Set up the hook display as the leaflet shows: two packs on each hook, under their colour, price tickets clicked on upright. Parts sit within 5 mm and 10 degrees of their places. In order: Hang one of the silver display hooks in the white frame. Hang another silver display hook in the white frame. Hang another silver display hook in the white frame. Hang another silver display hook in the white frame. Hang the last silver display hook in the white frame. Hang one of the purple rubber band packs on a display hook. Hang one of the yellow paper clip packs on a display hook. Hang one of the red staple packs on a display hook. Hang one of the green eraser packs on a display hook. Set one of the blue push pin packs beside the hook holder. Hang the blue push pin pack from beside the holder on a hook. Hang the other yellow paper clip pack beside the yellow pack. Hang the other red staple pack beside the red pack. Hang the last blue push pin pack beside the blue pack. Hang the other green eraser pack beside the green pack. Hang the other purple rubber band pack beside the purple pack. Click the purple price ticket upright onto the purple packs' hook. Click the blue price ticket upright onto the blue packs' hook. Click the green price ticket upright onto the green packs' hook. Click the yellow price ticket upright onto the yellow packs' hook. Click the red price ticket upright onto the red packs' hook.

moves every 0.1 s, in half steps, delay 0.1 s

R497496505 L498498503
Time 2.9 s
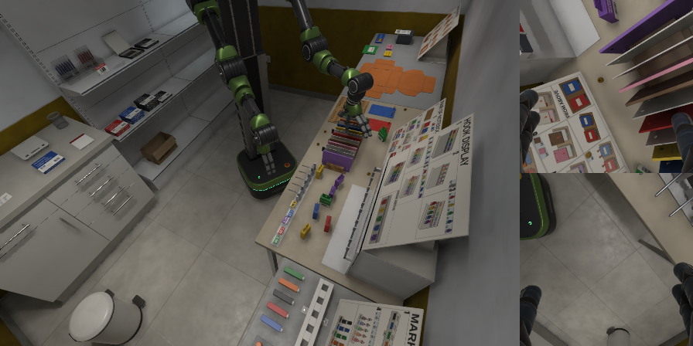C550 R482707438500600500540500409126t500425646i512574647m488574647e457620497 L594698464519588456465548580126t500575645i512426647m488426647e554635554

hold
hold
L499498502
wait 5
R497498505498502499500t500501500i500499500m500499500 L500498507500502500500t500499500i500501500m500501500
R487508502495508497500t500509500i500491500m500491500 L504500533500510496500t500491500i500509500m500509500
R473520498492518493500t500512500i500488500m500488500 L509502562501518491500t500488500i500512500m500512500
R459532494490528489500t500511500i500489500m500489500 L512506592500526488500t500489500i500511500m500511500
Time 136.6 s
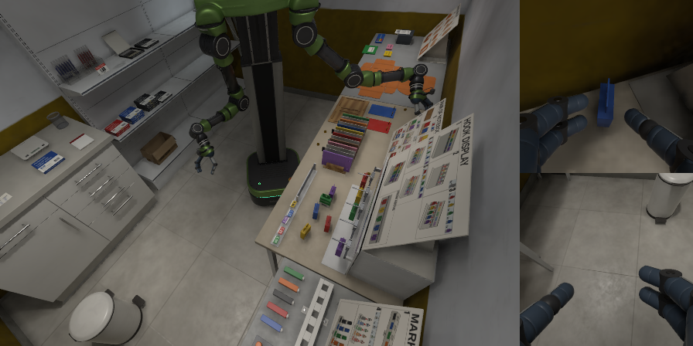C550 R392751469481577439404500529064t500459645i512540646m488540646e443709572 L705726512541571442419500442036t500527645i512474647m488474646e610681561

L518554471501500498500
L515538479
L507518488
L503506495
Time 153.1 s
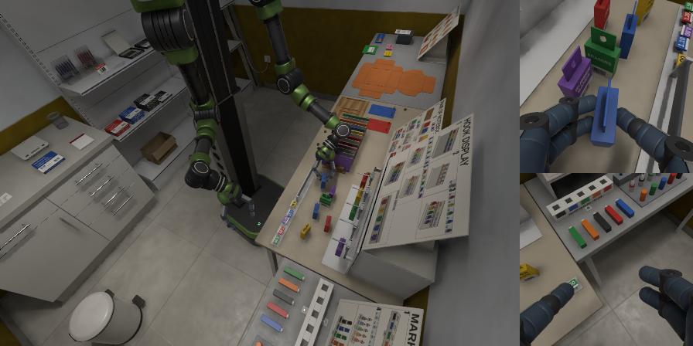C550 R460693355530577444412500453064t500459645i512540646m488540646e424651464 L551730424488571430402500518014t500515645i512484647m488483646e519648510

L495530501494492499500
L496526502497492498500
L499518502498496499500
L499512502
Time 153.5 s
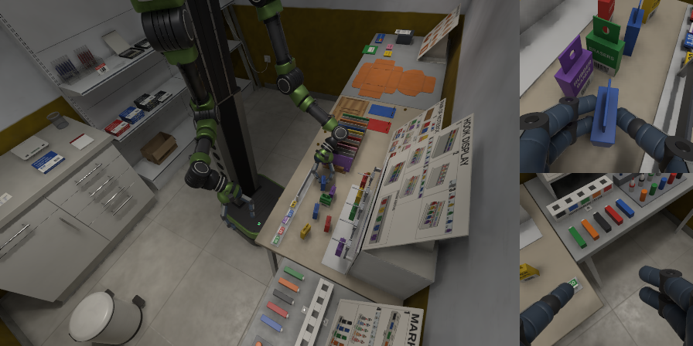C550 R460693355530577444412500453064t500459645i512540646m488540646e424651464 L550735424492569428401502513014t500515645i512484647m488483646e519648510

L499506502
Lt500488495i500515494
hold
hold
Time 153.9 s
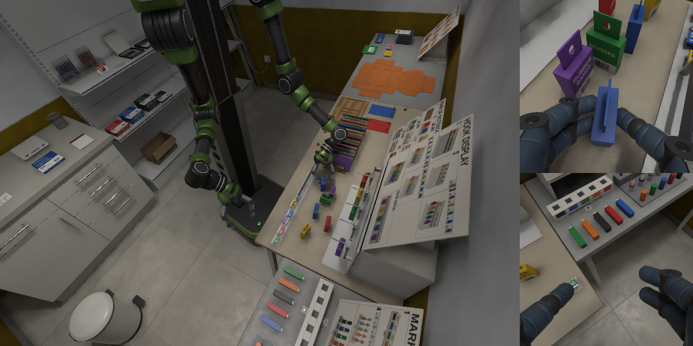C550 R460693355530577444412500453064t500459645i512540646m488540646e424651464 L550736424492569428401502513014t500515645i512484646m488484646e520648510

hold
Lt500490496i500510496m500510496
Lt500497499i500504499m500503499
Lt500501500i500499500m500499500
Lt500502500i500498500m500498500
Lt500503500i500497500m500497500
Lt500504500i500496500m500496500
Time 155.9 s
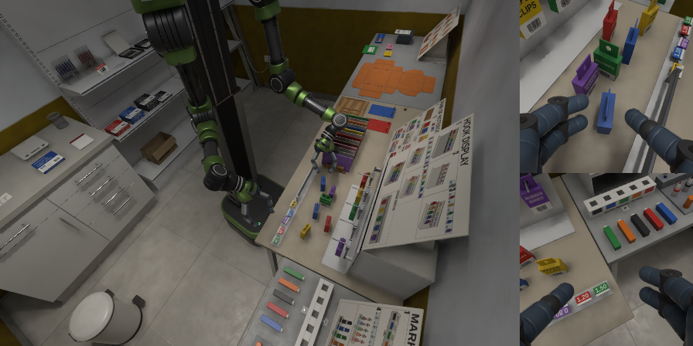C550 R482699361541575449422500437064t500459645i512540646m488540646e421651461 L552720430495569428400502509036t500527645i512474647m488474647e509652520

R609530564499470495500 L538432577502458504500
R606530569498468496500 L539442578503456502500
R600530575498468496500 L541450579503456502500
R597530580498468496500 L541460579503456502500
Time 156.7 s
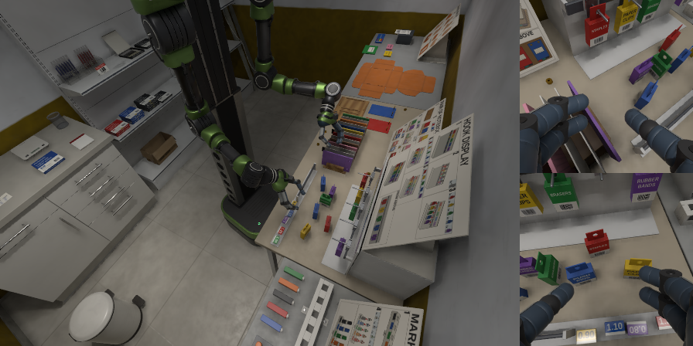C550 R517709384559573465449500414064t500459645i512540646m488540646e420652453 L566702456526572435407499462036t500527645i512474647m488474647e489652533

R572528602499472497500 L541488579503462502500
R566528603499472497500 L541488579503462502500
R559528604499472497500 L541488579503460502500
R550528603499474497500 L544488578503460502500
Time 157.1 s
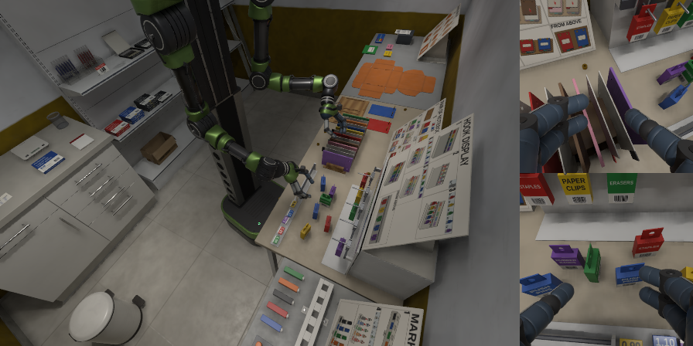C550 R530714401565572474463500407064t500459645i512540646m488540646e421652450 L574699469538573444418499443036t500527645i512474647m488474647e484651532

R541524598499476497500 L542488577503462502500
R536520587498478499500 L541488579503462502500
R526516572498482499500 L541488579503462502500
R519512554500486500500 L541488579503460502500
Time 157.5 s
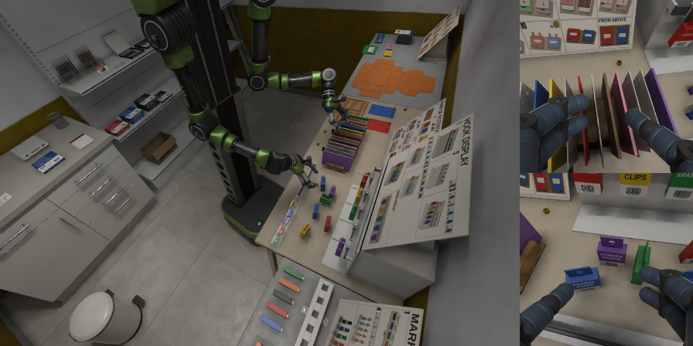C550 R538719418568571483476500403064t500459645i512540646m488540646e423652447 L582698483548575455433498426036t500527645i512474647m488474647e481651530

R511506532 L542488577503462502500
R504502516 L541488574504462500500
L537490567504468500500
L528492554503472499500
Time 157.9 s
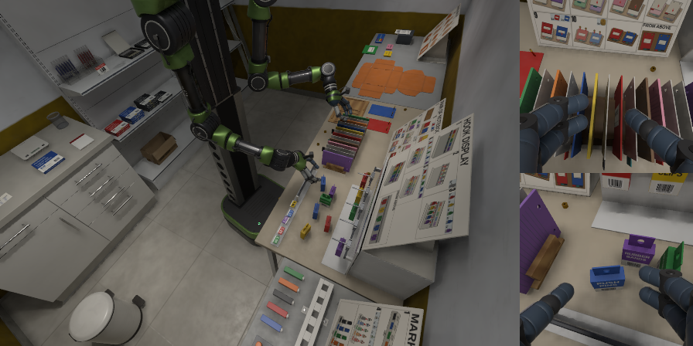C550 R541721425569571487482499402064t500459645i512540646m488540646e425652447 L590696496556576468451499413036t500527645i512474647m488474647e481651528

L517494534
L506496518
hold
hold
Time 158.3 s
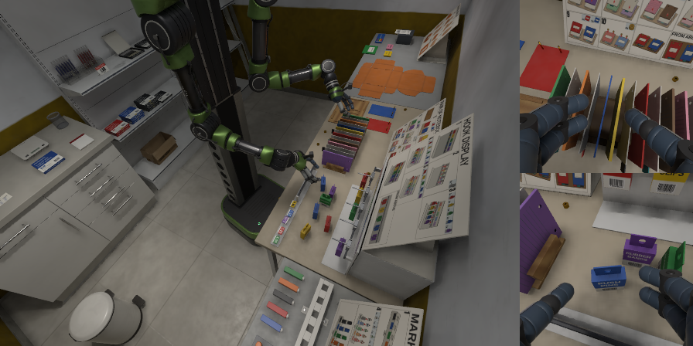C550 R541721425569571487482500402064t500459645i512540646m488540646e425652447 L594695503559577476462500408036t500527645i512474647m488474647e481651527

hold
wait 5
R507526497
R518552494501500498500
R529572492 L497498501
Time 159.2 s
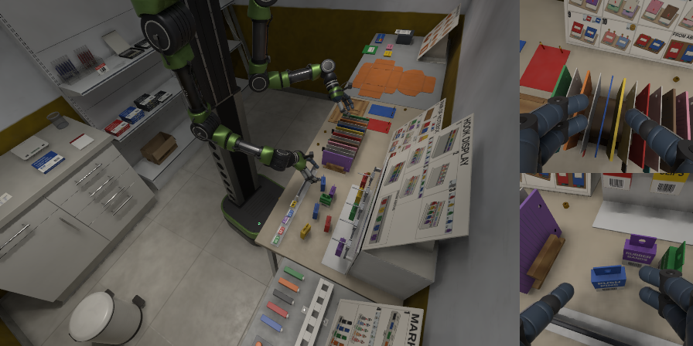C550 R542722425569571487482500402064t500459645i512540646m488540646e425652446 L594695503560577476462500407036t500527645i512474647m488474647e481651527

R534572490
R533556492
R526538495
R515518498
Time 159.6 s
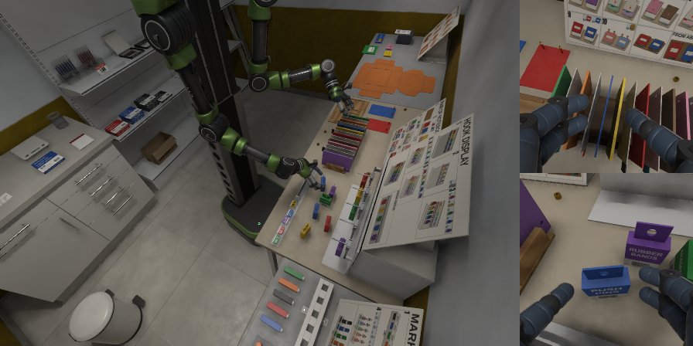C550 R547733423570570488482500402064t500459645i512540646m488540646e436652442 L594695503560577476462500407036t500527645i512474647m488474647e481651527

R504508500
hold
hold
hold
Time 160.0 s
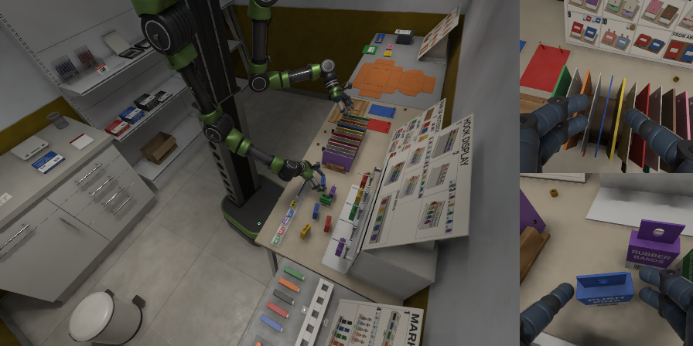C550 R549736423570571488482500402064t500459645i512540646m488540646e439651441 L594695503560577476462500407036t500527645i512474647m488474647e481651527

hold
Rt500505500i500495500m500495500
hold
Rt500505500i500495500m500495500
Rt500505500i500495500m500495500
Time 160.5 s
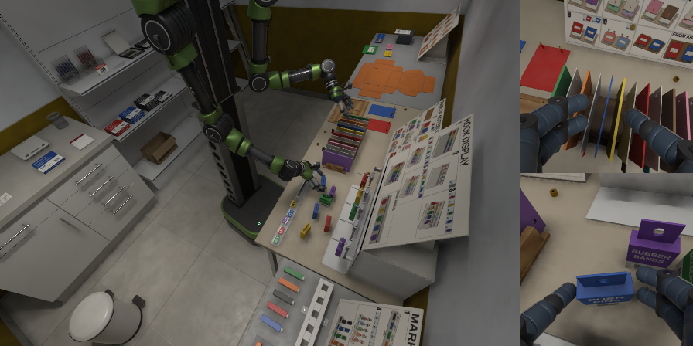C550 R549736423570571488482500402057t500463645i512536646m488536646e439651441 L594695503560577476462500407036t500527645i512474647m488474647e481651527

Rt500505500i500495500m500495500
Rt500505500i500495500m500495500
Rt500505500i500495500m500495500
Rt500501500i500500501m500500501
Rt500506498i500496499m500496499
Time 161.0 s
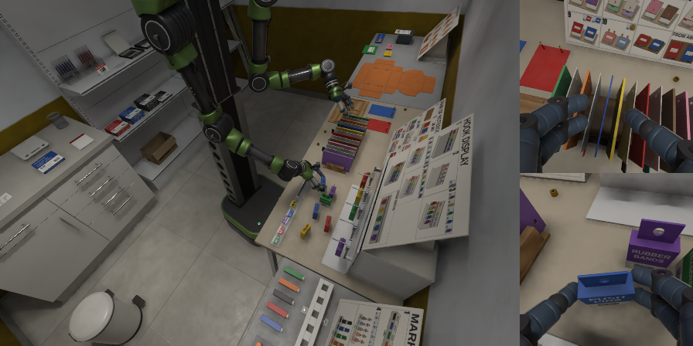C550 R549736423570571488482500402047t500467645i512532646m488532647e439651441 L594695503560577476462500407036t500527645i512474647m488474647e481651527

Rt500512497i500491498m500491498
Rt500517496i500487497m500486497
Rt500515496
R499490502t500516496i500486497m500486497
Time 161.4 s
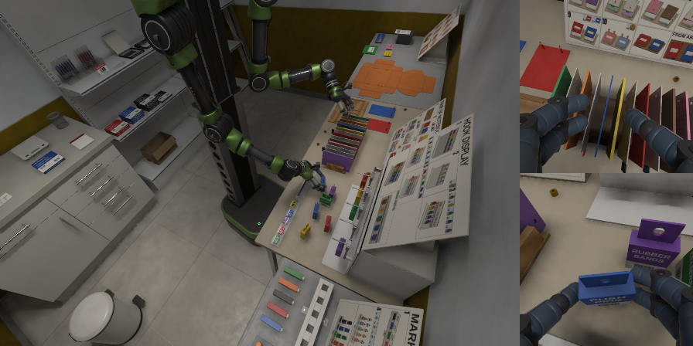C550 R549736423570571488482500402044t500470645i512531646m488531646e439651441 L594695503560577476462500407036t500527645i512474647m488474647e481651527

R499476502
R498454499
R498430492
R497410477498504499500
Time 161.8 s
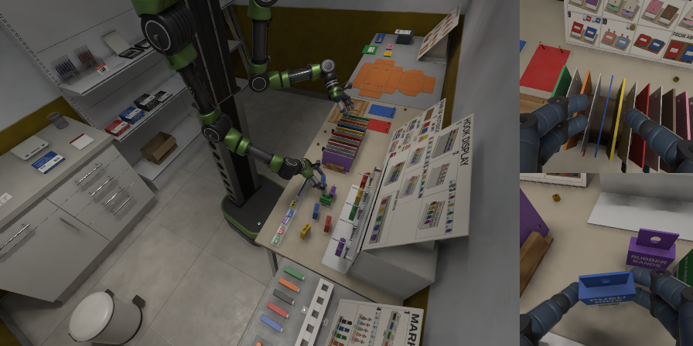C550 R549732423570571488482500402044t500470645i512531646m488531646e437652441 L594695503560577476462500407036t500527645i512474647m488474647e481651527

R494396459500510500500
R493392442500516500500
R492396425500518500500
R491410410498520499500
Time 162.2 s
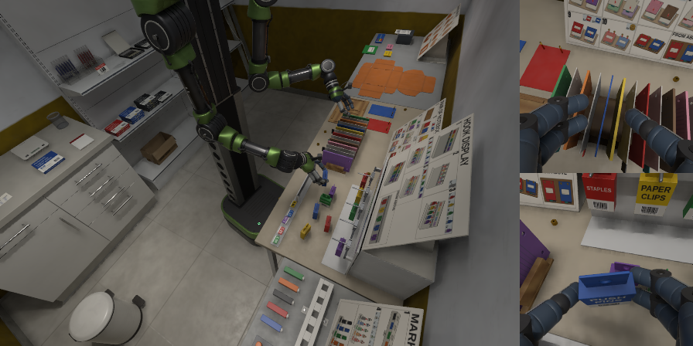C550 R549715416569571484477500403044t500470645i512531646m488531646e432652443 L594695503560577476462500407036t500527645i512474647m488474647e481651527

R491432396498520499500
R489456383500520500500
R490478374500520500500
R489492372500520500500
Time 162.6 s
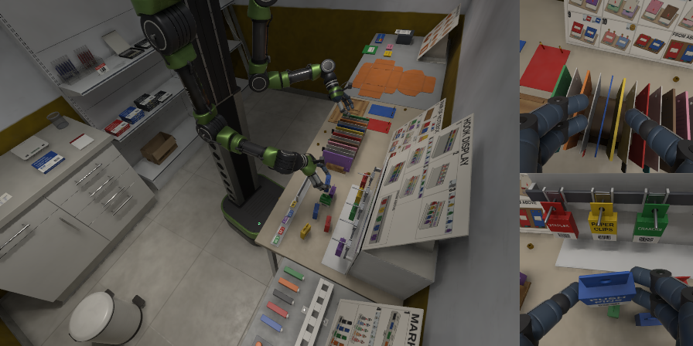C550 R547704398567571476466500406044t500470645i512531646m488531646e432652442 L594695503560577476462500407036t500527645i512474647m488474647e481651527

R488500369500520500500
R489506372498518499500
R492512374498518499500
R499528390500516500500
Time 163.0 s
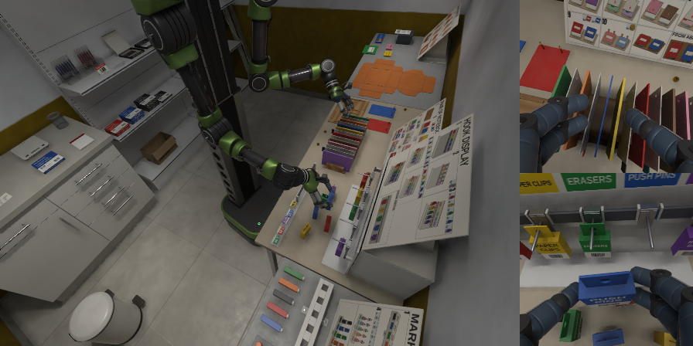C550 R546704375564570469456501410044t500470645i512531646m488531646e438651435 L594695503560577476462500407036t500527645i512474647m488474647e481651527

R511546413499512502500
R519556441
R521554466
R515538483
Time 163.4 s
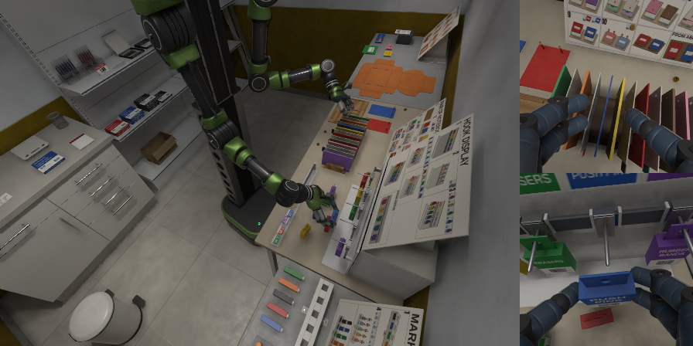C550 R548712361562571465450500413044t500470645i512531646m488531646e446648425 L594695503560577476462500407036t500527645i512474647m488474647e481651527

R507520497
hold
hold
hold
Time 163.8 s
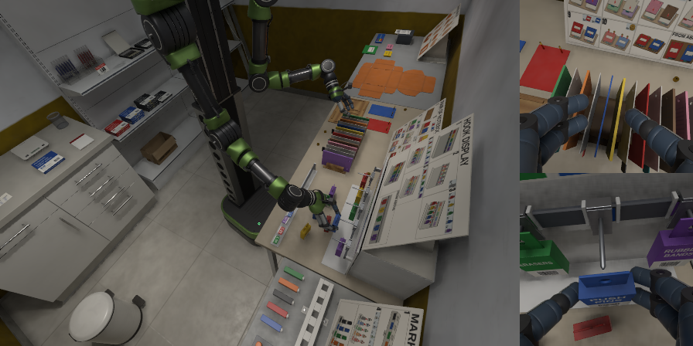C550 R549716359561571465450500413044t500470645i512531646m488531646e449646422 L594695503560577476462500407036t500527645i512474647m488474647e481651527

hold
R505498499500504500500
R512496496498506499500
R517496492
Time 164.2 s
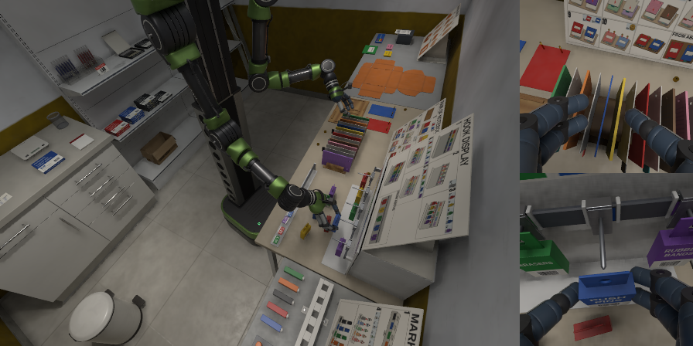C550 R549716359561571464449500414044t500470645i512531646m488531646e449646422 L594695503560577476462500407036t500527645i512474647m488474647e481651527

R518496490
R523496486
R525496485
R529496483
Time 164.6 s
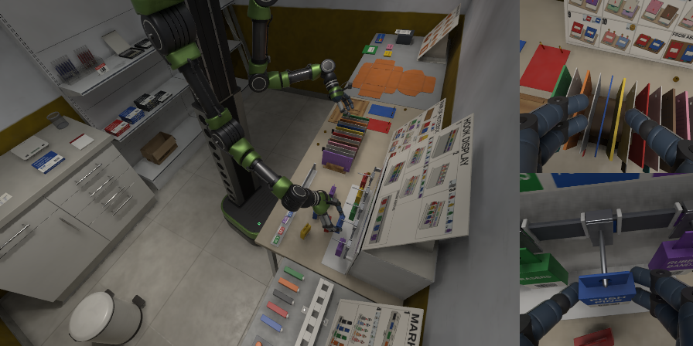C550 R553715357561570462448499415044t500470645i512531646m488531646e452645420 L594695503560577476462500407036t500527645i512474647m488474647e481651527

R531496484
R527498486
R521500489
R510500495
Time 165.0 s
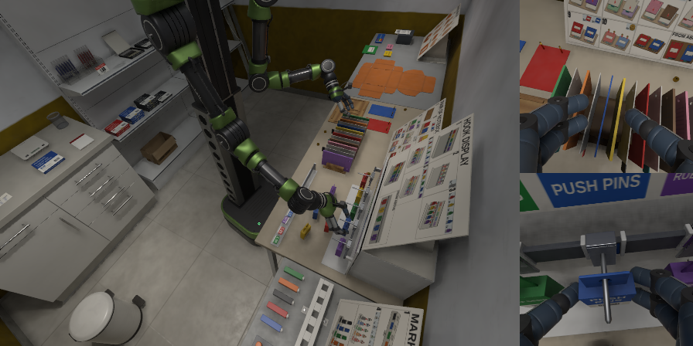C550 R558715354561570463448499415044t500470645i512531646m488531646e457641415 L594695503560577476462500407036t500527645i512474647m488474647e481651527

hold
hold
hold
R498498499
hold
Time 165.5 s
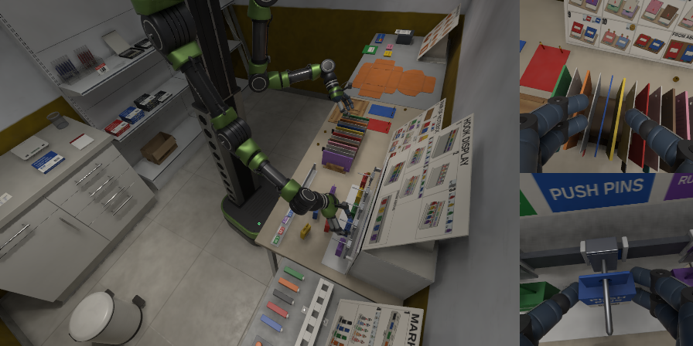C550 R559715354561570463448499415044t500470645i512531646m488531646e459640414 L594695503560577476462500407036t500527645i512474647m488474647e481651527

Rt500507499i500493499m500493499
Rt500499500i500499500m500499500
Rt500499500i500502500m500502500
Rt500498500i500503500m500503500
Rt500497500i500504500m500504500
Rt500492500i500508500m500508500
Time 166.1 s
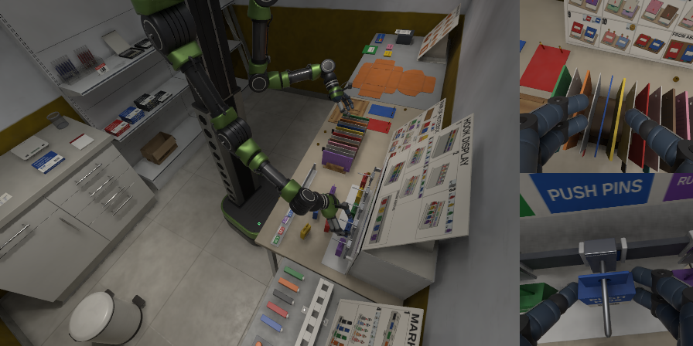C550 R559716353561570463448499415048t500467645i512533647m488533647e460639413 L594695503560577476462500407036t500527645i512474647m488474647e481651527

Ri500506500m500506500
hold
hold
hold
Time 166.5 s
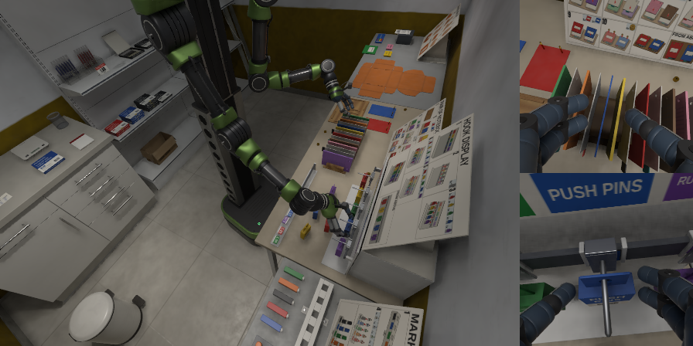C550 R559716353561570463448499415062t500460645i512539647m488539647e460639413 L594695503560577476462500407036t500527645i512474647m488474647e481651527

R491494506
R478490513
R459482525
R442472535
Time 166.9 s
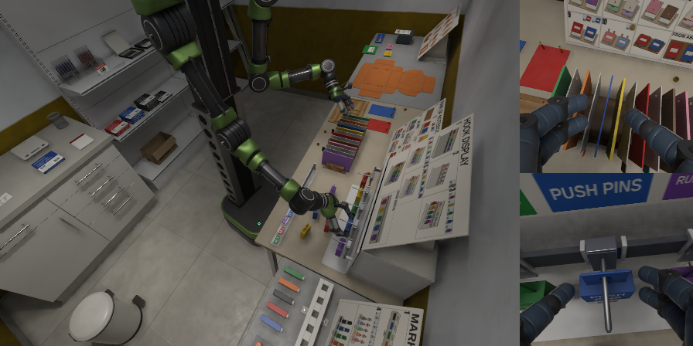C550 R558715354561570463448500415063t500460645i512539647m488540647e458641415 L594695503560577476462500407036t500527645i512474647m488474647e481651527

R423470542
R408476544500504500500
R398492541500508500500
R396510533501512498500
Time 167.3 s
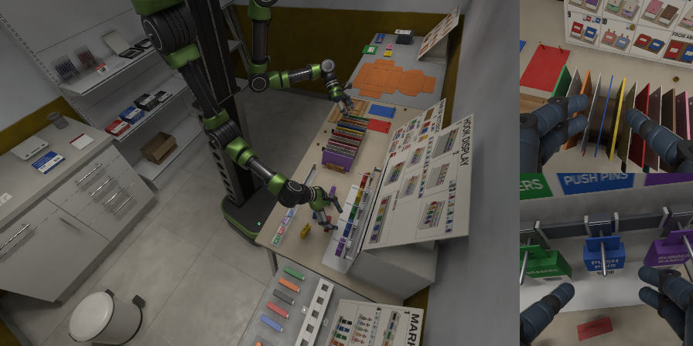C550 R547711360560570462448499415063t500460645i512539647m488540647e446648426 L594695503560577476462500407036t500527645i512474647m488474647e481651527

R399526523501514498500
R403536518501516498500
R406538516500518500500
R411538516500516500500
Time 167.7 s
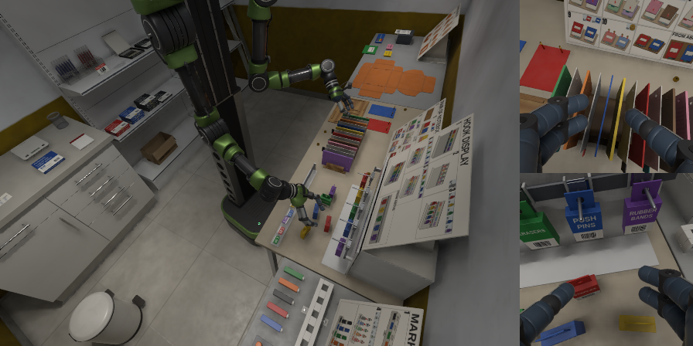C550 R530714365558570459441500419063t500460645i512539647m488540647e433652437 L594695503560577476462500407036t500527645i512474647m488474647e481651527

R423532512500514500500
R440526510500512500500
R459518506
R478510505
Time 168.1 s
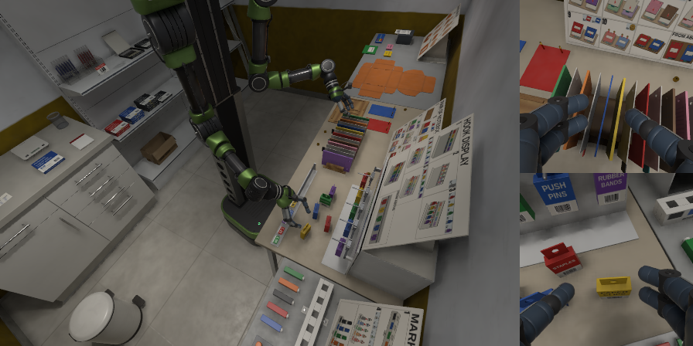C550 R517720367554570454435501424063t500460645i512539647m488540647e426652445 L594695503560577476462500407036t500527645i512474647m488474647e481651527

hold
hold
hold
R506526494
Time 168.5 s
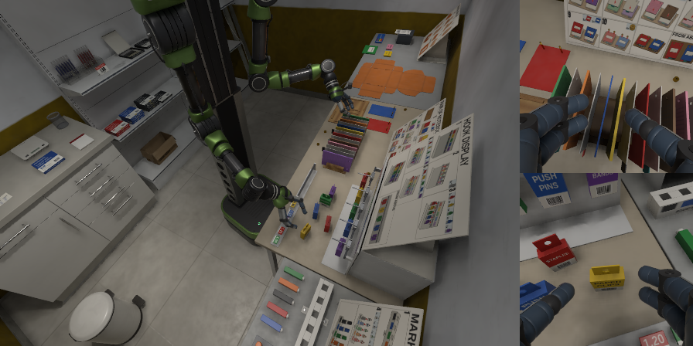C550 R514721368553570453433501425063t500460645i512539647m488540647e425652447 L594695503560577476462500407036t500527645i512474647m488474647e481651527

R514552488
R522570478499502502500
R527568474
R525554478
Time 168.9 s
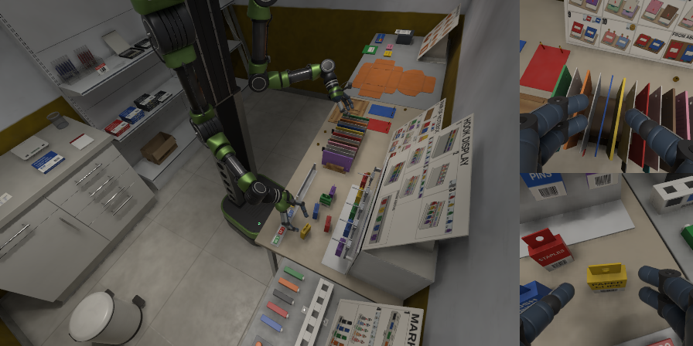C550 R516728366553570453433500426063t500460645i512539647m488540647e428652442 L594695503560577476462500407036t500527645i512474647m488474647e481651527

R520538482
hold
R504506498
R500500500
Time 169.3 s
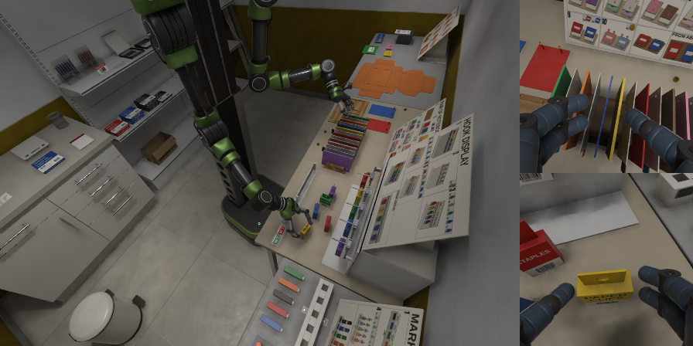C550 R520736362552571452433500426063t500460645i512539647m488540647e434651435 L594695503560577476462500407036t500527645i512474647m488474647e481651527

hold
hold
hold
Rt500505500i500495500m500495500
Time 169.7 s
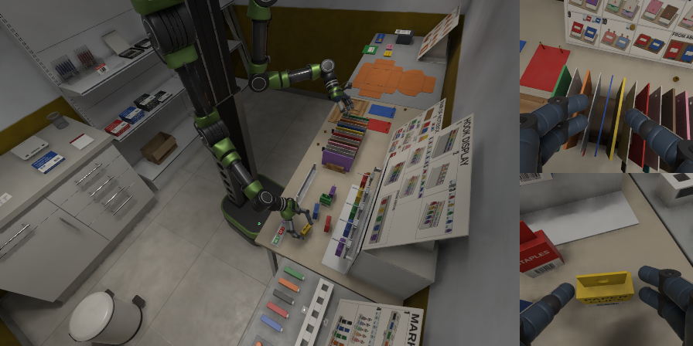C550 R520736362552571452433500426063t500460645i512539647m488540647e435651434 L594695503560577476462500407036t500527645i512474647m488474647e481651527

hold
Rt500505500i500495500m500495500
Rt500505500i500495500m500495500
Rt500505500i500495500m500495500
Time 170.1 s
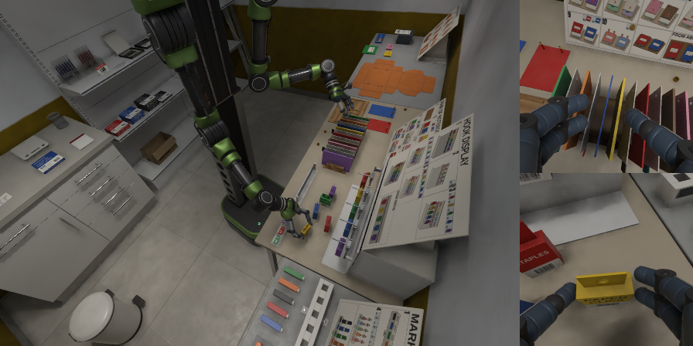C550 R520736362552571452433500426053t500464645i512535647m488535647e435651434 L594695503560577476462500407036t500527645i512474647m488474647e481651527

Rt500505500i500495500m500495500
Rt500504500i500495500m500495500
Rt500503500i500498500m500498500
Rt500509498i500493498m500493498
Rt500515496i500489497m500489497
R499490502t500517496i500488497m500488497
R499476502i500487497m500487497
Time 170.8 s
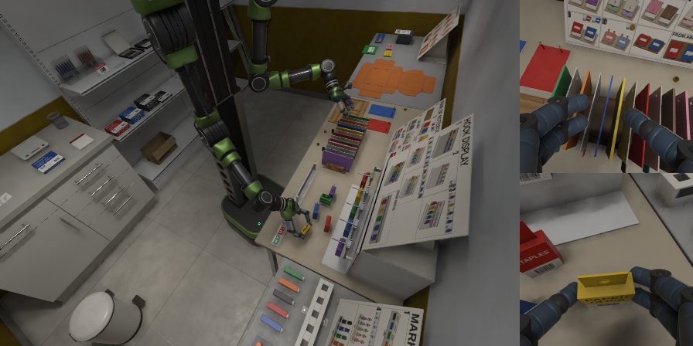C550 R520736362552571452433500426045t500469645i512531646m488531646e434651434 L594695503560577476462500407036t500527645i512474647m488474647e481651527

R502452504500498500500t500516496
R508426507
R524406515500496500500
R544398527502494501500
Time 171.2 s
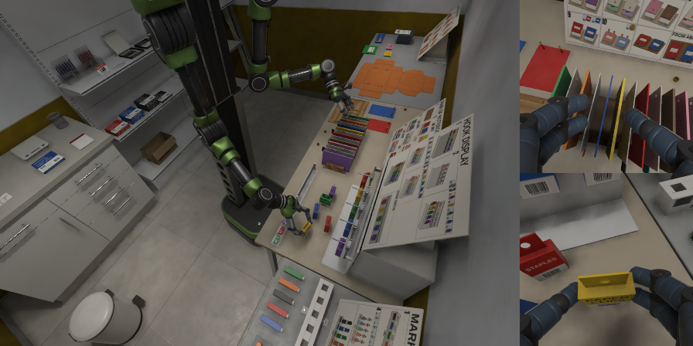C550 R521730362552571453433500426044t500469645i512531646m488531646e432652437 L594695503560577476462500407036t500527645i512474647m488474647e481651527

R567400540500490500500
R582410554500488500500
R592426565500488500500
R598440574500486500500
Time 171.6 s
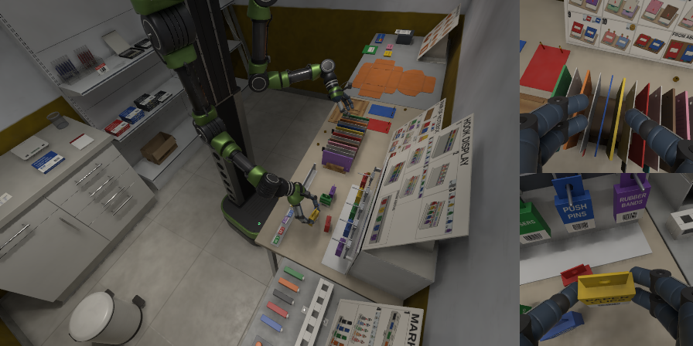C550 R530713368554571455437499423044t500469645i512531646m488531646e431652440 L594695503560577476462500407036t500527645i512474647m488474647e481651527

R599456583500486500500
R598468590501486498500
R594488596501486498500
R587510600501486498500
